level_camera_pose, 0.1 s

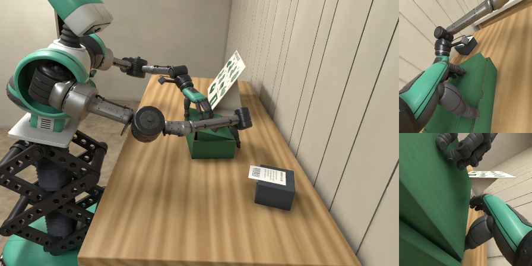R 193 539 1094, 25 90 36, -26 -29 92, 96, tips 16 -8 124, 21 106 124, 4 107 125, -12 107 122, -28 105 102. L 26 485 1095, 15 96 -24, -65 28 71, 93, tips 15 6 124, 22 -101 126, 4 -104 125, -13 -104 122, -28 -102 104. Base. Camera 589, 4 44 90, 100 -9 0
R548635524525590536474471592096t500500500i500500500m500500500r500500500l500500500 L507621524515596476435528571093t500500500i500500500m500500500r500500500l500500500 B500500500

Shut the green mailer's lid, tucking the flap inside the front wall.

Rt499497500i500498501r500499500l500499500 L506623524510598485432518571089t497498500i500503502l500498499
